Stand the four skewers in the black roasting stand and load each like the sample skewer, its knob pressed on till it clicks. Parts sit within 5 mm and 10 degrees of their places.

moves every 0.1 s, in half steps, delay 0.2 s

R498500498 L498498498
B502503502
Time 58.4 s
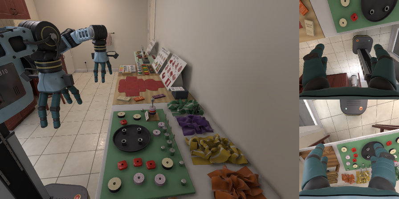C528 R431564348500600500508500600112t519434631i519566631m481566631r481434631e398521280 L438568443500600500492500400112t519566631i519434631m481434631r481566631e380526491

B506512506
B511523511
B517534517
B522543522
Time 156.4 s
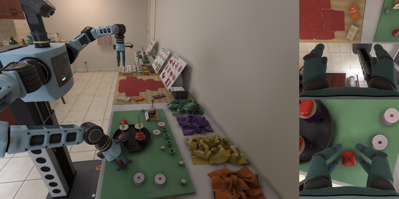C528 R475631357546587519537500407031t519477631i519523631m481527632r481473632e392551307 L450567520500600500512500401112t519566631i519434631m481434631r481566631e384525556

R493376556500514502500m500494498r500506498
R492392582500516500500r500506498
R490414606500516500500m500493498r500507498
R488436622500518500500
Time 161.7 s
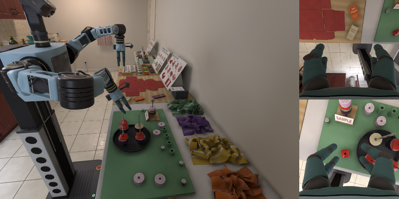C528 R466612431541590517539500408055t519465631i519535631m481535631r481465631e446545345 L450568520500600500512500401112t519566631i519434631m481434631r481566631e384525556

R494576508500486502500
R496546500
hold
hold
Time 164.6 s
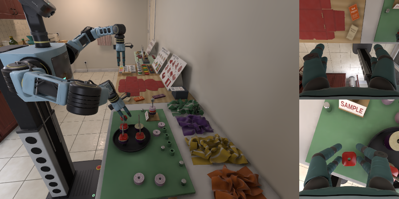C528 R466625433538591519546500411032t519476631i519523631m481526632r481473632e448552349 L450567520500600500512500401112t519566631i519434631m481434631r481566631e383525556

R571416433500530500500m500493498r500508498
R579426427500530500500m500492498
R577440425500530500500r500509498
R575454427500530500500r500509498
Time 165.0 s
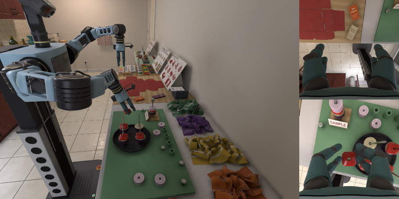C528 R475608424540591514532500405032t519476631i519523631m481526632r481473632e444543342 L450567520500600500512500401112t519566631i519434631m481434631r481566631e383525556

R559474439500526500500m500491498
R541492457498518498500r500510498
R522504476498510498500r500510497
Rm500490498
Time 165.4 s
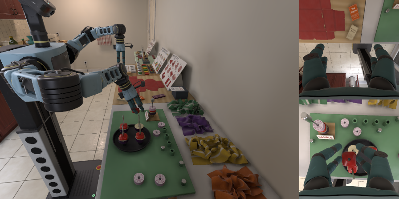C528 R488600412541591507515501401032t519476631i519523631m481526631r481474632e440540336 L450567520500600500512500401112t519566631i519434631m481434631r481566631e383525556

Rm500490497r500511497
Rm500489497
hold
Rr500511497
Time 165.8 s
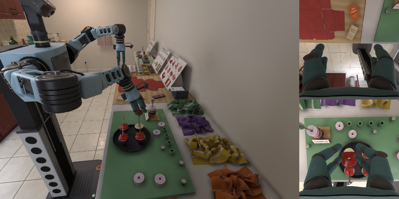C528 R491601409542591505511500401032t519476631i519523631m481526631r481474631e440541336 L450567520500600500512500401112t519566631i519434631m481434631r481566631e383525556

Rm500488497
R500504500r500512497
R502510500
R500516500
R500522500m500487497
R498532500r500513497
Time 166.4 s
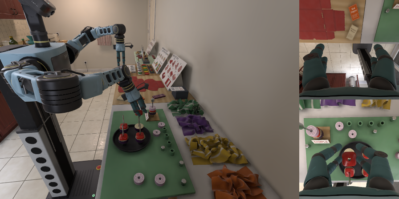C528 R491602410542591505511500401032t519476631i519523631m481526631r481474631e440541336 L450567520500600500512500401112t519566631i519434631m481434631r481566631e383525556

R498544498
R496556498m500486496
R498564498r500514497
R498568500
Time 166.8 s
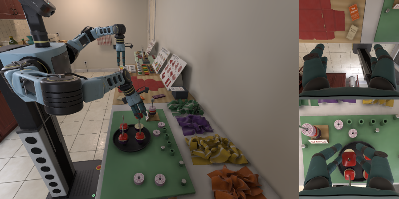C528 R491608410542591505511500401032t519476631i519523631m481526631r481475631e441543337 L450567520500600500512500401112t519566631i519434631m481434631r481566631e383525556

R498568500m500486496r500514496
R496554500e506518510
R496536498m500485496r500515496
hold
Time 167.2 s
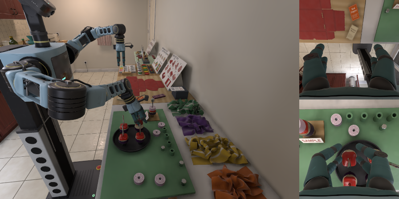C528 R491619410542591505511500401032t519476631i519523631m481525631r481475631e442548338 L450567520500600500512500401112t519566631i519434631m481434631r481566631e383525556

R498506498
hold
Rm500484496
Rr500516495
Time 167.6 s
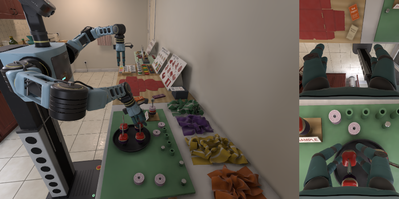C528 R491623410542591505511500401032t519476631i519523631m481525631r481475631e442549339 L450567520500600500512500401112t519566631i519434631m481434631r481566631e383525556

hold
Rt500488500i500513500m500496498r500503497
Rm500499498r500501498
Rm500501498r500499498
Rm500502499r500498499
Rm500504500r500496500
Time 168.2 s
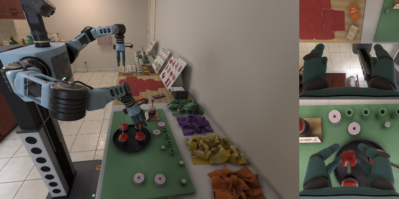C528 R491623410542591505511500401048t519467631i519531631m481526631r481473630e442549339 L450567520500600500512500401112t519566631i519434631m481434631r481566631e383525556

Rm500505500r500495500
R498488498m500507501r500493501
R498470498502498500500m500506501r500494501
R498440498
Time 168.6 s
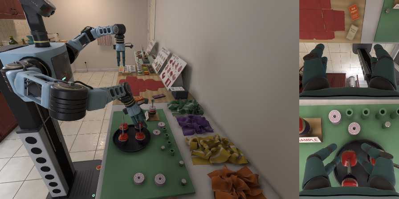C528 R491623410542591505511500401056t519464631i519536631m481530630r481470630e442549339 L450567520500600500512500401112t519566631i519434631m481434631r481566631e383525556

R498410498m500503500
R498396496
R500402490m500501500
R507424470498500498500
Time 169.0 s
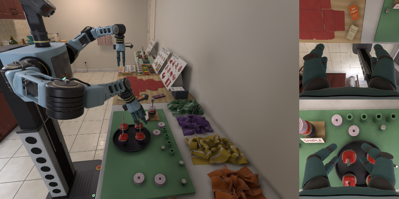C528 R491614410542590506512501401056t519464631i519536631m481535631r481465631e441546337 L450567520500600500512500401112t519566631i519434631m481434631r481566631e383525556

R519450438
R530476405500500496500
R538496383
R542510371500502496500e439510439
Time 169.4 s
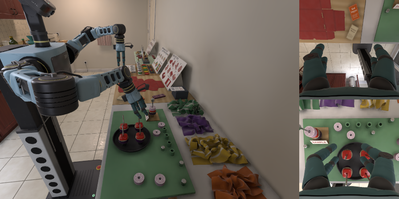C528 R492601406543590505512500401056t519464631i519536631m481537631r481464631e438542333 L450567520500600500512500401112t519566631i519434631m481434631r481566631e383525556

R542520369500502496500e441512447
R542528371500502494500e445514455
R542534373e449514463
R542540373500500494500
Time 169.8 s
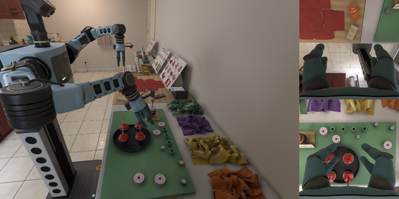C528 R499601385544589506512501401056t519464631i519536631m481537631r481464631e428543322 L450567520500600500512500401112t519566631i519434631m481434631r481566631e383525556

R540544373
R540550377500500494500
R538558379
R536568387
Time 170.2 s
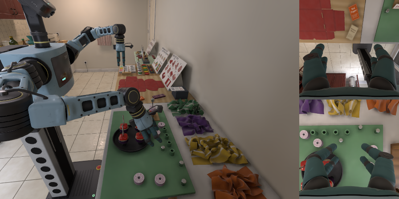C528 R507608364547588506512501401056t519464631i519536631m481537631r481464631e420546317 L450567520500600500512500401112t519566631i519434631m481434631r481566631e383525556

R532578399500500496500
R525580422
R513574452500502496500
R506554478
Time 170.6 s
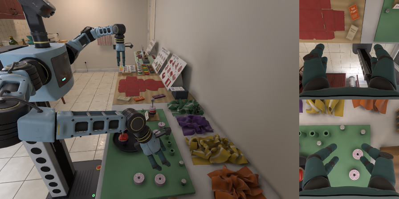C528 R513619345548587507512501401056t519464631i519536631m481537631r481464631e418549316 L450567520500600500512500401112t519566631i519434631m481434631r481566631e383525556

R500530492
hold
hold
hold
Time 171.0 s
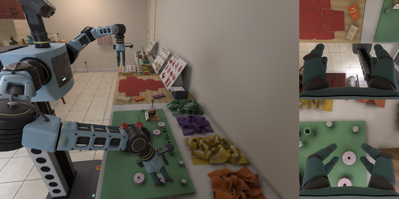C528 R515629338549587506512501401056t519464631i519536631m481537631r481464631e419552317 L450567520500600500512500401112t519566631i519434631m481434631r481566631e383525556

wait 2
R498498504
hold
R498498504
hold
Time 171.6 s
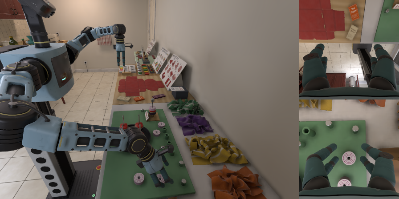C528 R515630339549587506511501401056t519464631i519536631m481537631r481464631e419552317 L450567520500600500512500401112t519566631i519434631m481434631r481566631e383525556

hold
hold
R498514500t500512500i500488500m500488500r500512500
R496530500498500498500
R496536500t500504500i500496500m500496500r500504500
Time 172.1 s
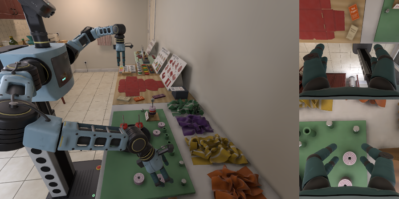C528 R515630339549587506511501401056t519464631i519536631m481537631r481464631e420552317 L450567520500600500512500401112t519566631i519434631m481434631r481566631e383525556

R496530500t500505499i500492499m500492499r500508499
R498516500t500502500i500497500m500499500r500503500
Rt500506499i500492499m500492499r500507499
Rt500507498i500491497m500489497r500510497
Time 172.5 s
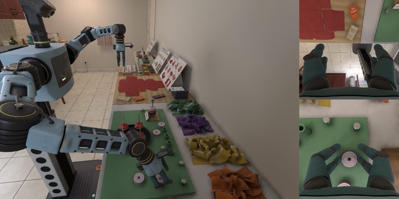C528 R515635339550586506511500401038t519473631i519527631m481528631r481473631e421553318 L450567520500600500512500401112t519566631i519434631m481434631r481566631e383525556

Rt500508498i500489497m500486497r500513497
Rt500497501i500503501m500497500r500502500
Rm500496500
R498492500r500503500e504490502
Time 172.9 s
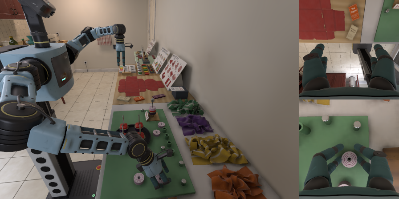C528 R515635339550586505511500401020t519482629i519517629m481526631r481475631e421554318 L450567520500600500512500401112t519566631i519434631m481434631r481566631e383525556

R498478502i500504501m500495500r500504500e498488498
R492458514m500494500e490484492
R483442534500500502500r500505500e482484488
R471428559m500493499r500506500e484482488
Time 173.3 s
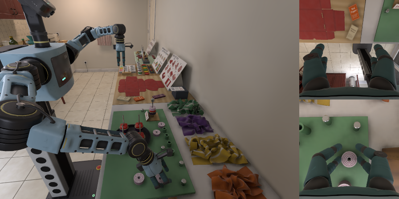C528 R515634339550586506511500401031t519476631i519523631m481527631r481473631e421553318 L450567520500600500512500401112t519566631i519434631m481434631r481566631e383525556

R461420579e482480488
R458418593r500507499e488482492
R454418599m500493498e494484496
R454420601m500492498r500508498e502484498
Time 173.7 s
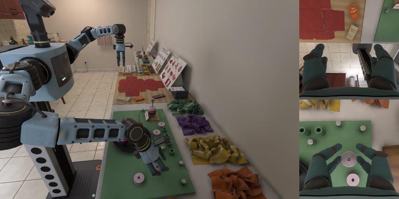C528 R511624347550587505511500401032t519476631i519524631m481526632r481473632e418550316 L450567520500600500512500401112t519566631i519434631m481434631r481566631e383525556

R452422603e510484506
R450424605m500492498r500509497e516478510
R448428607m500491498r500509497
R450438607m500491497
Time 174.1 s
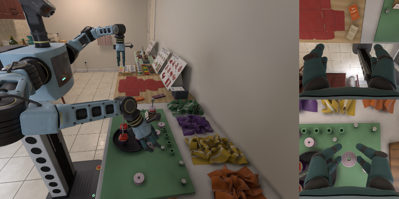C528 R504611363550587505511500401032t519476631i519524631m481526632r481474632e417547315 L450567520500600500512500401112t519566631i519434631m481434631r481566631e383525556

R452450601r500510497
R460472583m500490497
R471496557
R483510532m500489497r500510497
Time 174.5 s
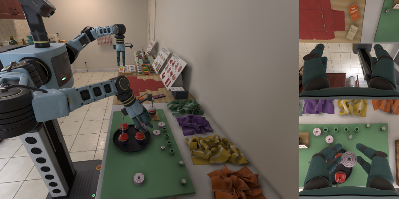C528 R496600381550587505511500401032t519476631i519524631m481526631r481474631e422544318 L450567520500600500512500401112t519566631i519434631m481434631r481566631e384525556

Rr500511497
Rm500488497
hold
R498500500r500512497
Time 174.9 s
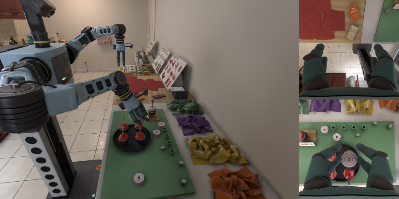C528 R493600389549587505511499401032t519476631i519524631m481526631r481474631e426543321 L450567520500600500512500401112t519566631i519434631m481434631r481566631e383525556

Rm500487497
hold
Rr500513497
R498498498m500486496
hold
Rr500514497
R498500498m500485496
hold
Rr500515497
Rm500484496
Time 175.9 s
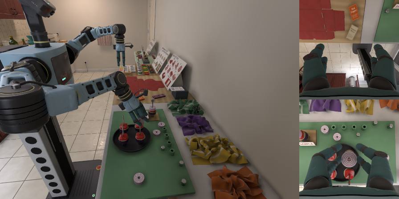C528 R493600389549587506512500401032t519476631i519524631m481526631r481474631e426543321 L450567520500600500512500401112t519566631i519434631m481434631r481566631e383525556

Rr500515496
R498502500502500498500
R498508500r500516496
R496516500m500483495r500516495
R498522500
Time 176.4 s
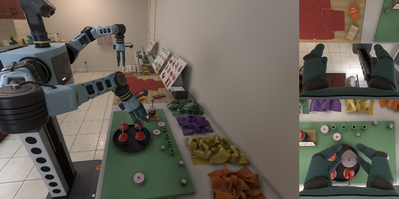C528 R493601389549587506511500401032t519476631i519524631m481525631r481474632e426544321 L450567520500600500512500401112t519566631i519434631m481434631r481566631e383525556

R498532500r500517495
R498542500
R498550498m500482495
R496554498r500517494
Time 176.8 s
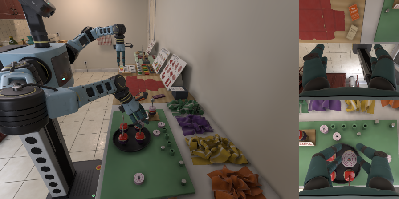C528 R493604389550586506511501401032t519476631i519524631m481525631r481475632e426545321 L450567520500600500512500401112t519566631i519434631m481434631r481566631e383525556

R498554500
R498552500m500481495r500518494
R498542500m500481494
R496530500
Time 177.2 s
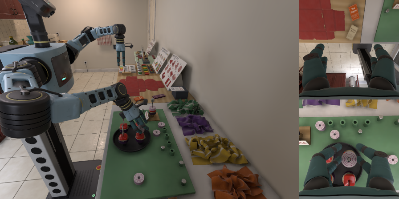C528 R493613389550587506511500401032t519476631i519524631m481526631r481475631e427548321 L450567520500600500512500401112t519566631i519434631m481434631r481566631e383525556

R496516500m500480494r500518494
hold
hold
R498500498r500519494
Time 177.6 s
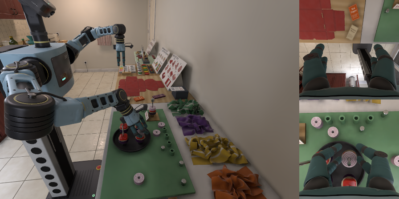C528 R493619389550587506512500401032t519476631i519524631m481526631r481475631e428550322 L450567520500600500512500401112t519566631i519434631m481434631r481566631e383525556

Rm500479493e504496504
hold
hold
Rm500478493
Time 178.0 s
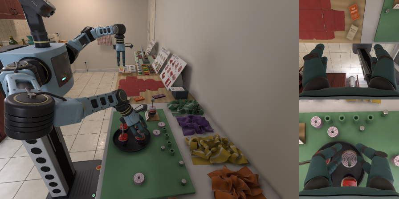C528 R493619389550586506511500401032t519476631i519524631m481525631r481475631e428550322 L450567520500600500512500401112t519566631i519434631m481434631r481566631e383525556

Rr500520494
Rt500488500i500512500m500490496r500507497
Ri500513500m500493496r500505497
R500500500498500500500t500490500m500495497r500503497
Rm500498498r500502498
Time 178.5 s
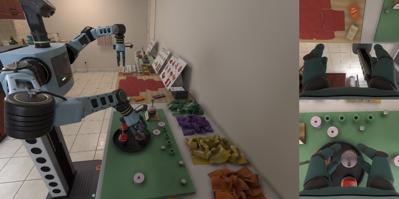C528 R493619389550587506511500401042t519470631i519529631m481525631r481474631e428549322 L450567520500600500512500401112t519566631i519434631m481434631r481566631e383525556

R498498500m500500499r500500499
Rm500501500r500499500
R498488500m500503500r500497500
R498472500m500505501r500496501
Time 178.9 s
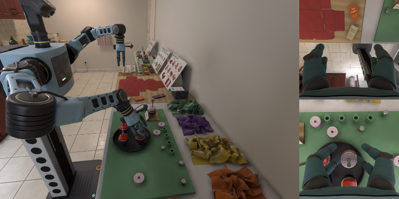C528 R493619389550587505511500401056t519464631i519536631m481526629r481472629e428549323 L450567520500600500512500401112t519566631i519434631m481434631r481566631e383525556

R498444500m500507501r500494501
R498416498m500507501r500494501
R498402488m500506501r500495501
R497406470
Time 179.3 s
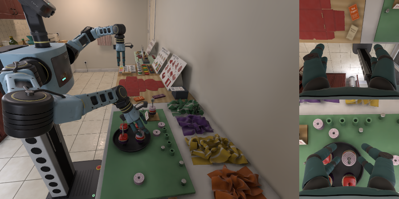C528 R493614389550587505511500401057t519464631i519536631m481532630r481468630e428548322 L450567520500600500512500401112t519566631i519434631m481434631r481566631e383525556

R499430442
R500462412
R502494388
R502520378
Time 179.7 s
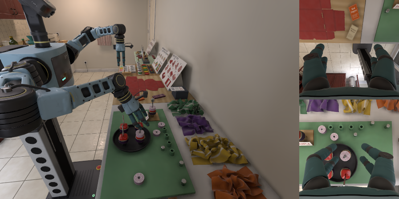C528 R493600383550587506512500401057t519464631i519536631m481536631r481464631e422544318 L450567520500600500512500401112t519566631i519434631m481434631r481566631e383525556

R502540378
R500554382
R500566388
R500576394
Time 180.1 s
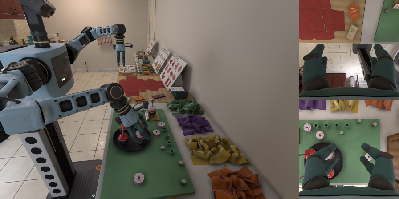C528 R494603363550587506512500401057t519464631i519536631m481536631r481464631e409547312 L450567520500600500512500401112t519566631i519434631m481434631r481566631e383525556

R500586406
R499592420
R497590442
R497576464
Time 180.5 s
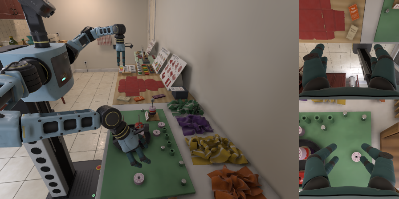C528 R494616346549587506512500401057t519464631i519536631m481536631r481464631e401549309 L450567520500600500512500401112t519566631i519434631m481434631r481566631e383525556

R498554484
hold
hold
hold
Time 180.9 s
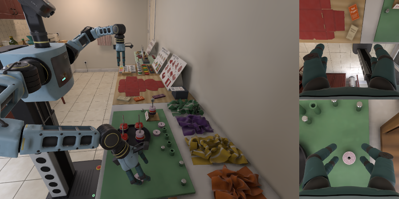C528 R494628340550587506512500401057t519464631i519536631m481536631r481464631e402550309 L450567520500600500512500401112t519566631i519434631m481434631r481566631e384525556

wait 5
R498498502
hold
hold
hold
R498516500t500506500i500494500m500494500r500506500
R498532500t500512500i500488500m500488500r500512500
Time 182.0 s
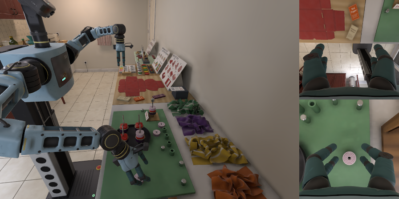C528 R494629340550587505511500401057t519464631i519536631m481536631r481464631e402550309 L450567520500600500512500401112t519566631i519434631m481434631r481566631e384525556

R498538500t500509500i500492500m500492500r500508500
R496532500t500504499i500493499m500493499r500507499
R498518500t500503500i500496500m500496500r500504500
R496508500t500505499i500493499m500493499r500507499
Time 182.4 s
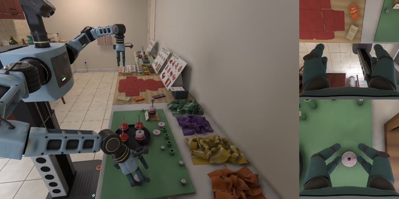C528 R494634340550587505511500401038t519473631i519528631m481528631r481473631e404551310 L450567520500600500512500401112t519566631i519434631m481434631r481566631e384525556

Rt500510498i500487497m500486497r500514497
Rt500512496i500482494m500480494r500520494
Rt500497501i500503501m500498500r500502500
Rt500493502m500498500
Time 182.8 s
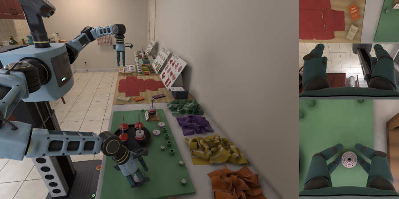C528 R494635340550587505511500401021t519481630i519518629m481526631r481475631e404552310 L450567520500600500512500401112t519566631i519434631m481434631r481566631e384525556

R498490500502500500500m500497500
R498474500502498500500
R492450512502494500500m500495499
R483428532500486500500r500504499
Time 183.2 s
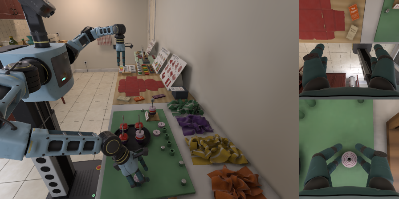C528 R494635340549587506512500401030t519476631i519522631m481526632r481474631e404552310 L450567520500600500512500401112t519566631i519434631m481434631r481566631e384525556

R471414557500478500500m500495499
R463410575500470498500m500495499r500505499
R460414585500464500500m500494499
R456418593500460500500
